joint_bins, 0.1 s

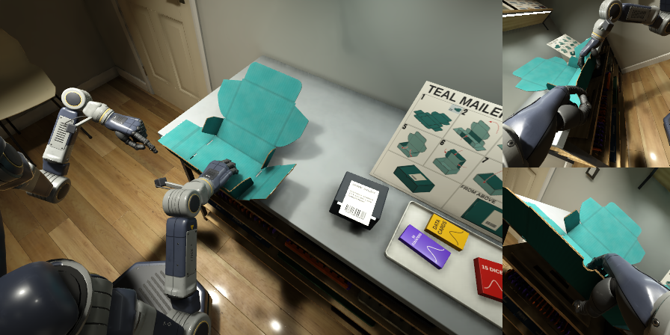R joints 37 22 -66 117 4 -70 19, 491 -53 824, 33 10 -94, 89 31 34, 56, tips 14 11 124, 22 82 125, 4 83 125, -13 83 122, -28 85 109. L joints 75 31 -49 109 82 -101 -45, 389 229 846, 6 -30 -95, -51 81 -29, 0, tips 33 -78 94, 28 -109 121, 6 -40 64, -10 -38 58, -22 -37 55. Torso joints 460. Base. Camera 234 -447 1505, 42 42 -80, 68 -73 -3

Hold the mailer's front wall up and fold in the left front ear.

128 128 128 128 128 128 128 143 129 128 128 128 128 128 128 128 128 128 128 128 128 128 128 126 128 128 128 127 130 130 0 128 128 128 128 128 128 128 128 128 128 128 128 128 128 128 128 128 128 128
